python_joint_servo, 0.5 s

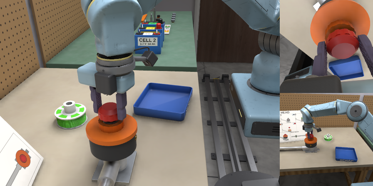R joints -36 50 25 60 -45 87 -35, 496 481 151, 0 2 -100, 93 -37 -1, 46. Torso joints 512. Camera 382 917 426, 14 -87 -46, -99 -14 -3
arm.servo_j([-0.629, 0.868, 0.445, 1.055, -0.781, 1.512, -0.608])
arm.gripper.move(0.046)
torso.move(0.512)

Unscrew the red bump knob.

arm.servo_j([-0.503, 0.855, 0.616, 1.151, -0.901, 1.497, -1.592])
arm.gripper.move(0.037)
